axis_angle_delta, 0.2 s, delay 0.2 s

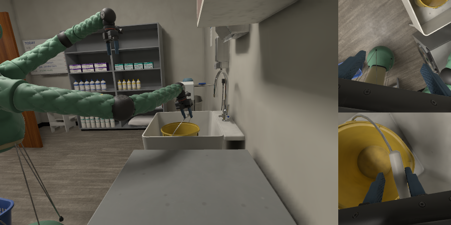R 1072 -386 908, 27 -11 -96, 38 -90 21, 41. L 700 -120 1359, 0 0 -100, 0 -100 0, 110. Camera 215 -1269 1277, 59 76 -26, 78 -63 -6

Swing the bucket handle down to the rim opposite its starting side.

right position: 1.2 -2.7 -2.8; rotation: 1.00 -0.03 0.04 17.2; gripper: 4.4
left position: 0.0 0.0 0.0; rotation: 0.48 0.69 -0.55 0.1
